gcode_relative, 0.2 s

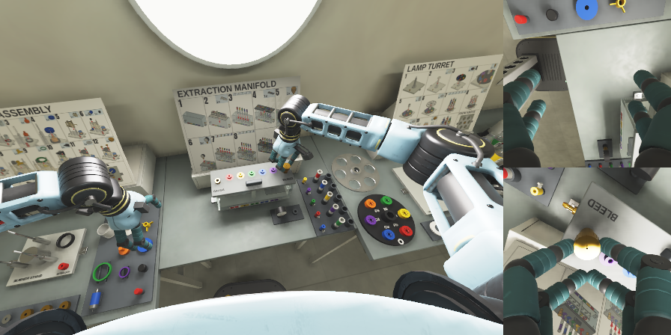R 513 -151 172, 0 0 -100, -60 80 0, 21, tips 18 -18 130, 19 19 131, -19 6 127, -19 -7 127. L 314 258 215, 0 0 -100, 100 -3 0, 93, tips 19 54 132, 19 -55 131, -19 -55 132, -19 55 131. Base. Head -5 55. Camera 126 -5 717, 57 -5 -82, -9 -100 0

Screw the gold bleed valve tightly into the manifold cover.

T1 G91 G1 X-3.5 Y-5.9 Z18.3 A0.0 B0.0 C4.2 S29.3
T1 M100 (thumb) -0.1 -4.7 0.3
T1 M100 (index) 0.0 4.9 0.3
T1 M100 (middle) 0.0 8.5 1.6
T1 M100 (ring) 0.0 -8.7 1.7
T2 G91 G1 X0.7 Y-31.0 Z-6.3 A0.1 B-0.5 C-13.1 S74.5
T2 M100 (thumb) 0.0 -10.5 0.1
T2 M100 (index) 0.0 8.7 0.1
T2 M100 (middle) 0.0 9.5 0.4
T2 M100 (ring) 0.0 -8.7 0.1
